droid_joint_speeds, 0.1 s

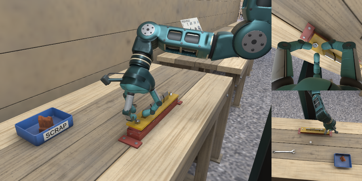R joints 9 -4 100 39 -88 102, 373 26 68, 0 0 -100, -33 -94 0, 30, tips 0 -23 136, 20 12 136, -20 12 136. Torso joints 815. Base. Camera 301 563 389, 13 -91 -40, -99 -15 1

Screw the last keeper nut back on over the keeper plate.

[0.58, 0.11, 0.06, 0.00, -0.10, 0.13, 0.80, 0.000, 0.000, 0.000, 0.000, 0.000, 0.000, 0.000, 0.000, 0.000, 0.000, 0.000, 0.000, 0.00]
